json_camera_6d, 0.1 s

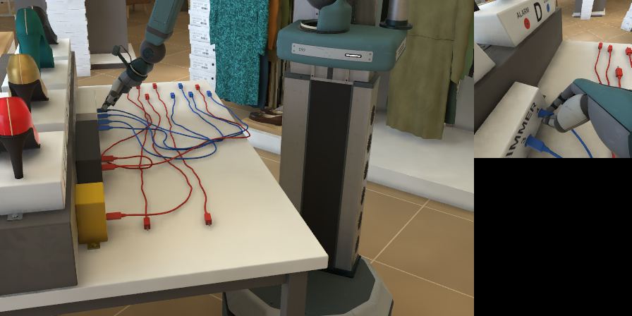R -402 -152 1767, -55 82 -15, -28 -1 96, 0, tips 15 36 124, 16 58 126, 7 45 63. Base. Camera 628, 2 -91 -41
{"arm": {"position": [-0.402, -0.152, 1.767], "rotation": [-0.789, -0.568, -0.234, -0.278, -0.011, 0.961], "gripper": 0.000, "thumb": [0.015, 0.036, 0.124], "index": [0.016, 0.058, 0.126], "middle": [0.007, 0.045, 0.063]}, "base": [0.000, 0.000, 0.000]}

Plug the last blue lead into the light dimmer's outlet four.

{"arm": {"position": [-0.403, -0.152, 1.766], "rotation": [-0.790, -0.567, -0.234, -0.277, -0.011, 0.961], "gripper": 0.000, "thumb": [0.015, 0.035, 0.124], "index": [0.016, 0.059, 0.126], "middle": [0.007, 0.045, 0.063]}, "base": [0.000, 0.000, 0.000]}
